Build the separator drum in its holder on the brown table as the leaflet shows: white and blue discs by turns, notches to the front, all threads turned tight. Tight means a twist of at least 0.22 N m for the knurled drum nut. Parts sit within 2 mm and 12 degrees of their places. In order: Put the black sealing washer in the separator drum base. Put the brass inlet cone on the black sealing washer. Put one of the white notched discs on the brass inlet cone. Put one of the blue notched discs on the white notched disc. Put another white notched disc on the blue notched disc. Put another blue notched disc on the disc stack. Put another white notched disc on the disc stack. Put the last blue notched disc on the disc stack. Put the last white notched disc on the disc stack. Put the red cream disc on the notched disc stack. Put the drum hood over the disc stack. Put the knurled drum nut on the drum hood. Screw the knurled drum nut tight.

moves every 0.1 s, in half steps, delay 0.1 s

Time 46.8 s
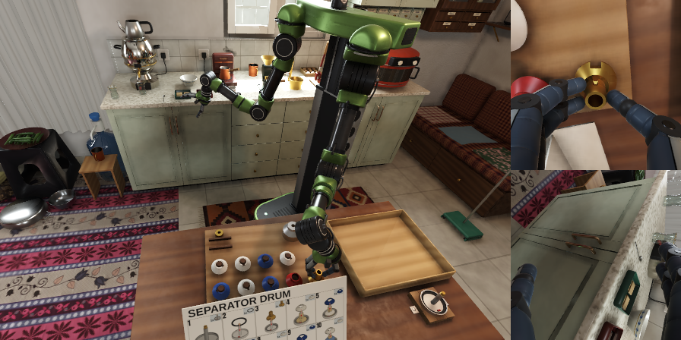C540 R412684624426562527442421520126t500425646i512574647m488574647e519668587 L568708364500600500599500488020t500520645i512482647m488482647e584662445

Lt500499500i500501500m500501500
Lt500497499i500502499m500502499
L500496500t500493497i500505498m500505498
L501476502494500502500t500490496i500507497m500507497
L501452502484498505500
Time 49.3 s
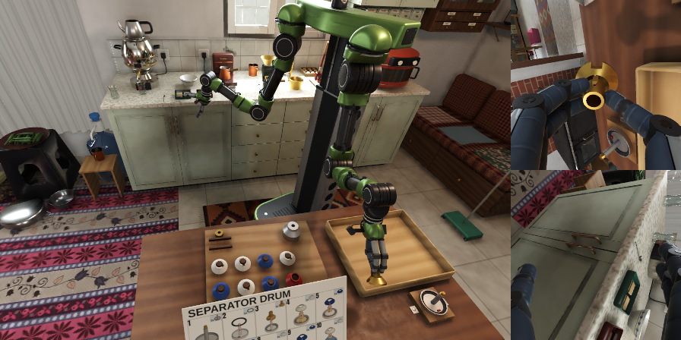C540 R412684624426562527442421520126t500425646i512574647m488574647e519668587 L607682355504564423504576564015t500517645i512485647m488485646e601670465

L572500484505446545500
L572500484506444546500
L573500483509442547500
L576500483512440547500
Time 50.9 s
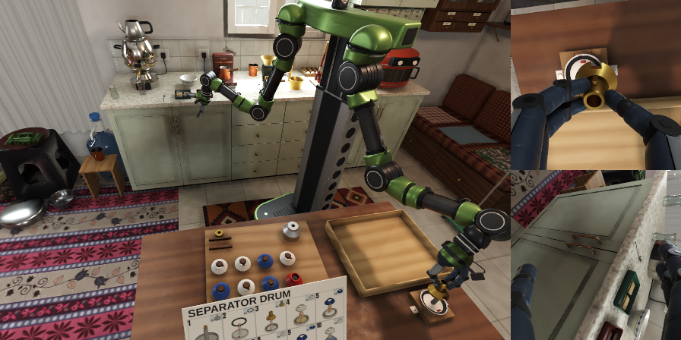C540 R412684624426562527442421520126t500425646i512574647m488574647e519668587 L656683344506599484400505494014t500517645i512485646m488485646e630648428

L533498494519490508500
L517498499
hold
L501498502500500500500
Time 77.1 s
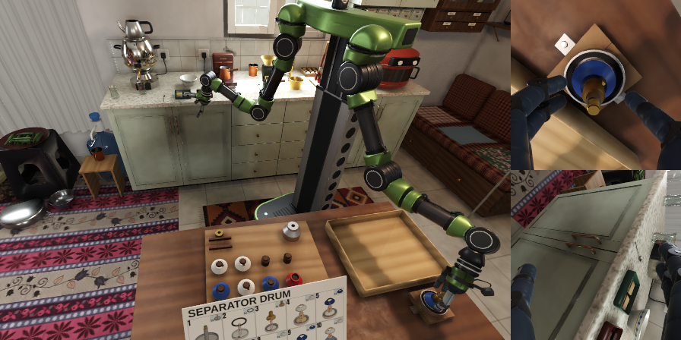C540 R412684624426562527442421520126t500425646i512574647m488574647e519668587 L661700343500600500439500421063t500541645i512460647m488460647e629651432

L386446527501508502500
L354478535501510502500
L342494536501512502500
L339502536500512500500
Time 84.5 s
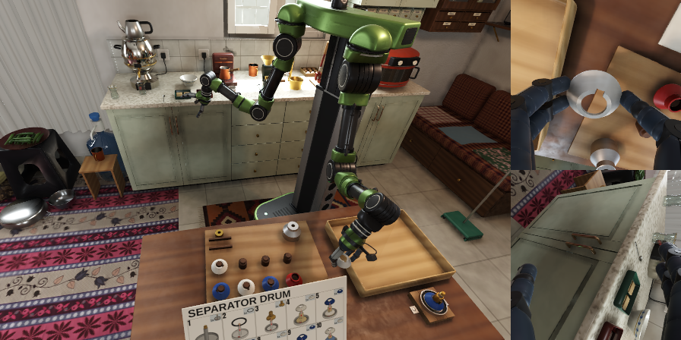C540 R412684624426562527442421520126t500425646i512574647m488574647e519668587 L589692366500600500410500456052t500534645i512466647m488464647e600668455

L672502455
L669502452499502498500
L669500449
L667500446
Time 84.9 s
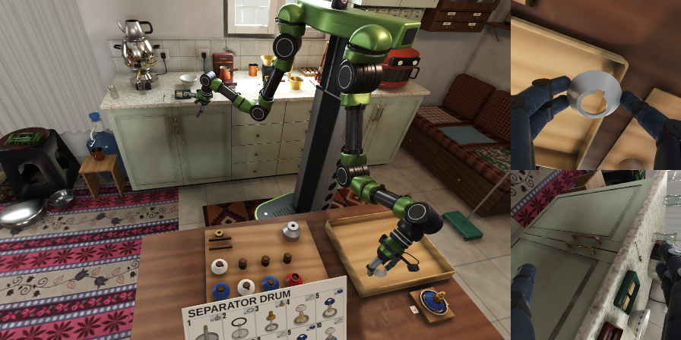C540 R412684624426562527442421520126t500425646i512574647m488574647e519668587 L617692359500600500410500456052t500534645i512466647m488464647e609664447

L667500443
L662500443
L656500445
L635500451
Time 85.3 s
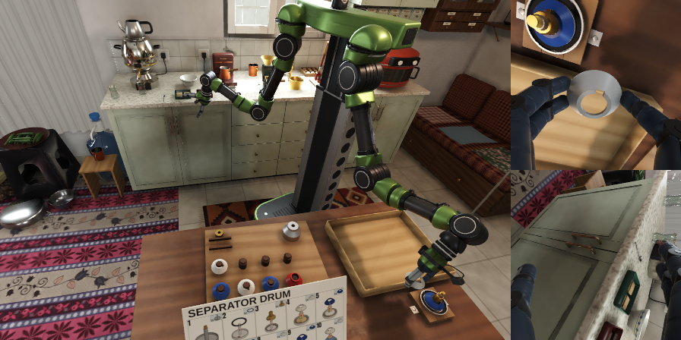C540 R412684624426562527442421520126t500425646i512574647m488574647e519668587 L644692350500600500410500457052t500534645i512466647m488464647e622656435

L610500461
L574500474
hold
L515500496
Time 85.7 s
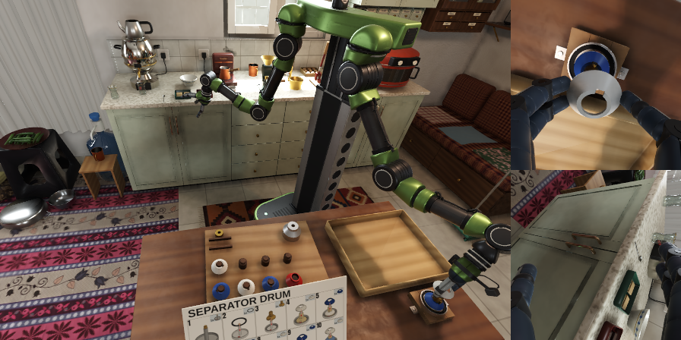C540 R412684624426562527442421520126t500425646i512574647m488574647e519668587 L661692343500600500410500457052t500534645i512466647m488464647e633645425

hold
L501500502
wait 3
L500500503
hold
hold
L500500503
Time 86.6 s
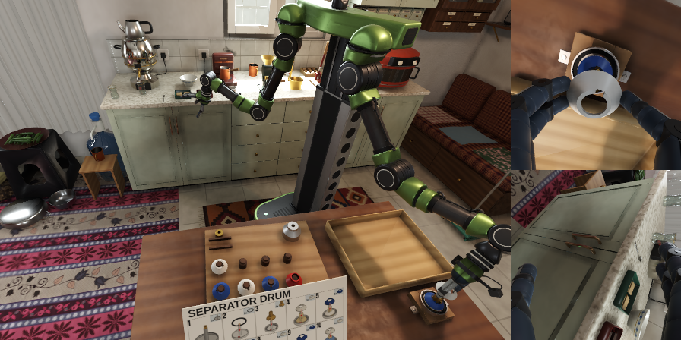C540 R412684624426562527442421520126t500425646i512574647m488574647e519668587 L662692343500600500410500457052t500534645i512466647m488464647e634644425

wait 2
L501526502
L501550502
L501568502
L501568502500498500500
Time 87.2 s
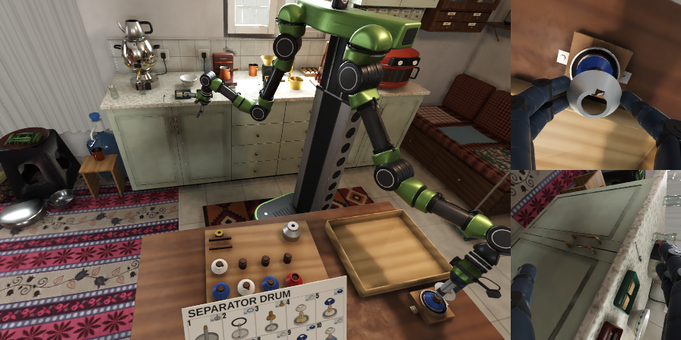C540 R412684624426562527442421520126t500425646i512574647m488574647e519668587 L662696343500600500410500457052t500534645i512466647m488464647e634644425

L501558502
L501548502
L501538502
L501534502
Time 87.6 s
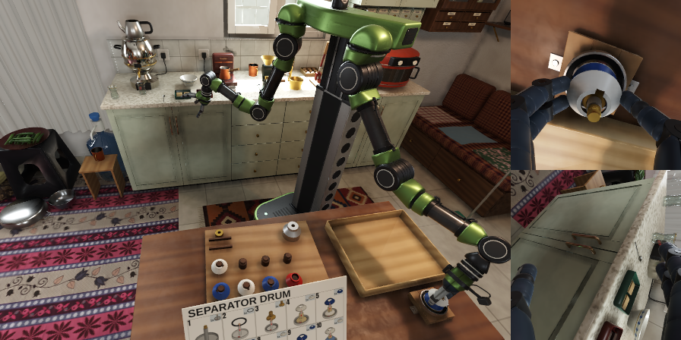C540 R412684624426562527442421520126t500425646i512574647m488574647e519668587 L662706343500600500410500456052t500534645i512466647m488464647e634644425

L501524502
hold
hold
hold
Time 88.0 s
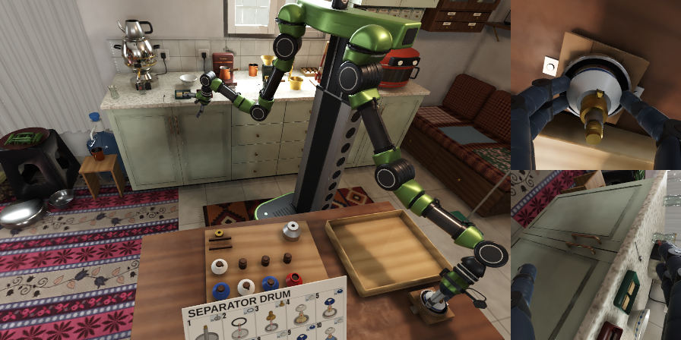C540 R412684624426562527442421520126t500425646i512574647m488574647e519668587 L662709343500600500410500456052t500534645i512466647m488465647e635643424

Lt500493499i500506499m500506499
L501500502t500498500i500502500m500502500
L501498502t500501500i500499500m500499500
L501494502t500502500i500498500m500498500
L500474503t500503500i500497500m500496500
L497450502t500504500i500496500m500495500
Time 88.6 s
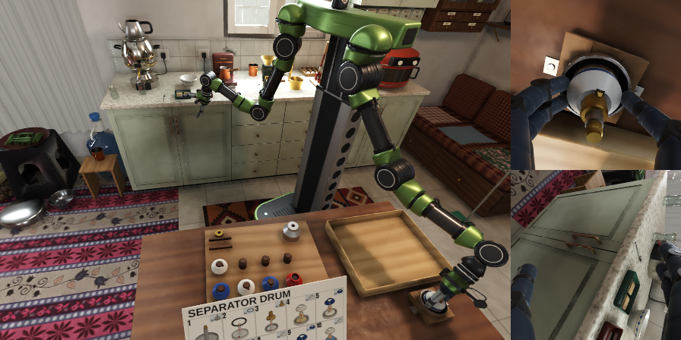C540 R412684624426562527442421520126t500425646i512574647m488574647e519668587 L662708343500600500410500456056t500536645i512463647m488463647e634643425

L487418506t500506500i500495500
L469400512500496500500i500497500m500498500
L428414525500494500500t500503500
L388446539501490502500
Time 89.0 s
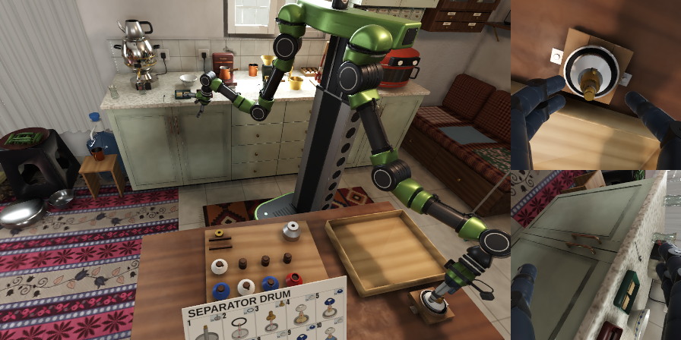C540 R412684624426562527442421520126t500425646i512574647m488574647e519668587 L659696344500600500411500455065t500541646i512460647m488459647e633646426

L355480546501488502500
L342496549501488502500
L338504547500488500500
L340506546500486500500
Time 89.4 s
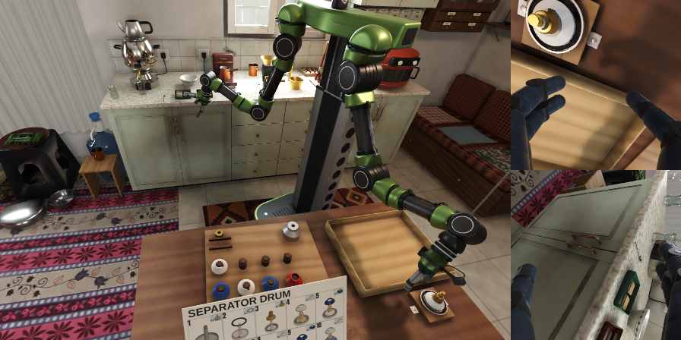C540 R412684624426562527442421520126t500425646i512574647m488574647e519668587 L636691350500600500414500449065t500542646i512460647m488459647e621656435

L339506542500486503500
L338506537500486503500
L337506533500486503500
L338506527501484502500
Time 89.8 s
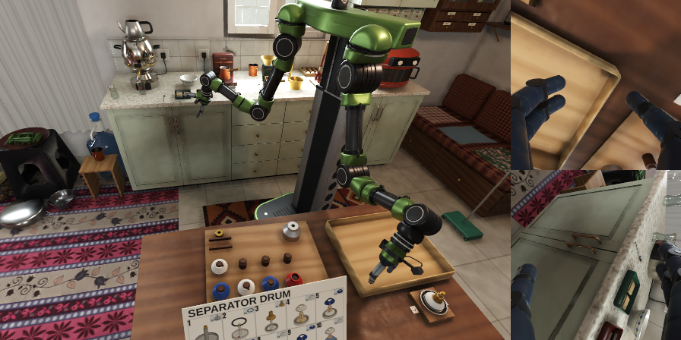C540 R412684624426562527442421520126t500425646i512574647m488574647e519668587 L610692357500600500418500443065t500542646i512460647m488459647e609664446

L337506523501484502500
L336506516500486500500
L335506511498486501500
L336506506498486501500
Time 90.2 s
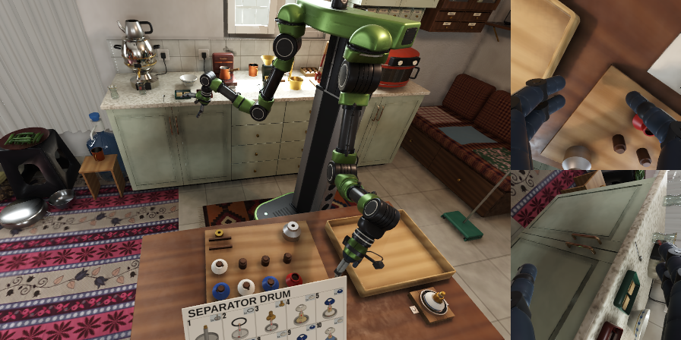C540 R412684624426562527442421520126t500425646i512574647m488574647e519668587 L579693360501600500424501435065t500542646i512460647m488459647e598667452

L336506503500486503500
L335506499500486503500
L335510496498488501500
L337514492498488501500
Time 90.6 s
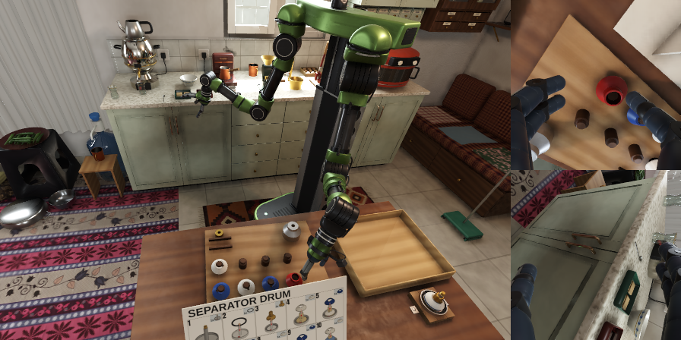C540 R412684624426562527442421520126t500425646i512574647m488574647e519668587 L555693359500600500429500430065t500542646i512460647m488459647e592666451

L350532492498488501500
L369548492498490501500
L407560495
L445560495
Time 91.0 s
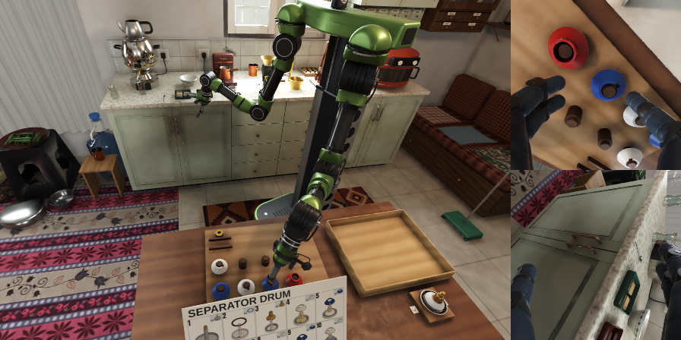C540 R412685624426562527442421520126t500425646i512574647m488574647e519668587 L530699358501600500434500425065t500542646i512460647m488459647e582663446

L479544499
hold
hold
hold
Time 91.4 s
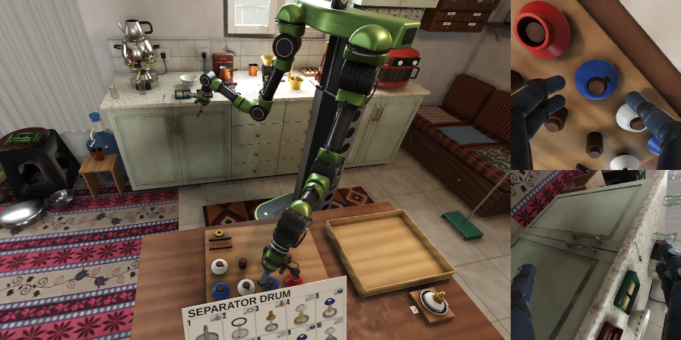C540 R412684624426562527442421520126t500425646i512574647m488574647e519668587 L525705357500600500434500425065t500542646i512460647m488459647e579662445

hold
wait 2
L503502498
hold
hold
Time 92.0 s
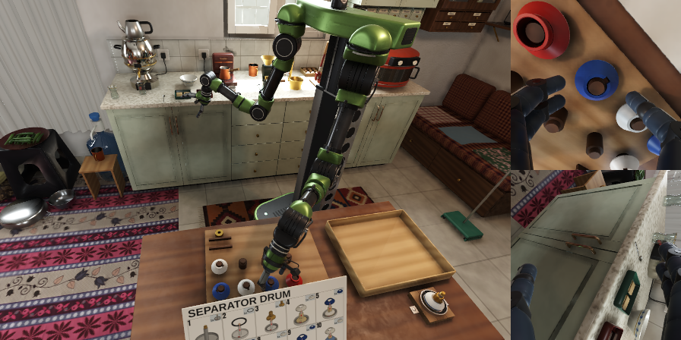C540 R412685624426562527442421520126t500425646i512574647m488574647e519668587 L525706357500600499434500425065t500542646i512460647m488459647e579662446

hold
hold
L500518500
L500536500
L500550500
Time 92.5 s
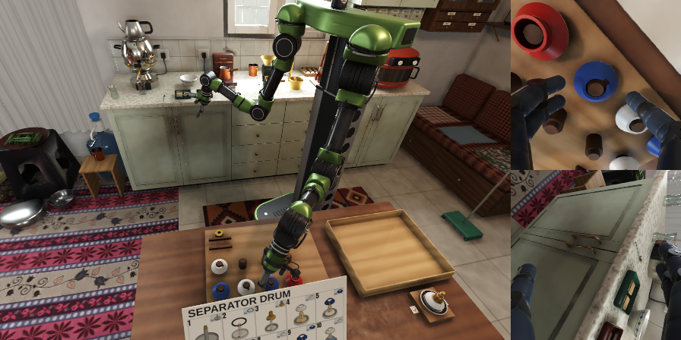C540 R412684624426562527442421520126t500425646i512574647m488574647e519668587 L525707357500600499434500425065t500542646i512460647m488459647e579662445

L500550500501500502500
L500536500
hold
L502506499
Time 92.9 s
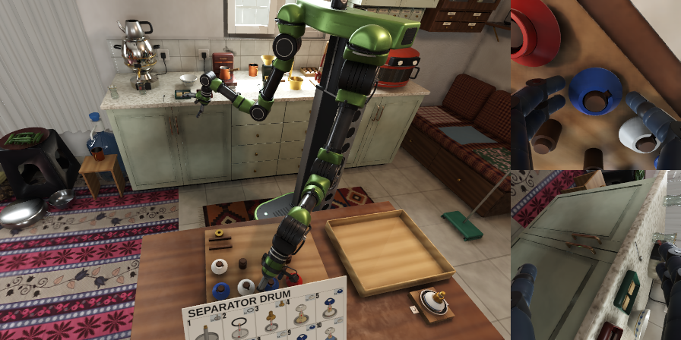C540 R412685624426562527442421520126t500425646i512574647m488574647e519668587 L525714357500600500434500425065t500542646i512460647m488459647e579662445

hold
hold
L500502500500496500500t500492500i500508500m500508500
L502502499500494500500t500498500i500502500m500502500
Lt500494499i500504499m500504499
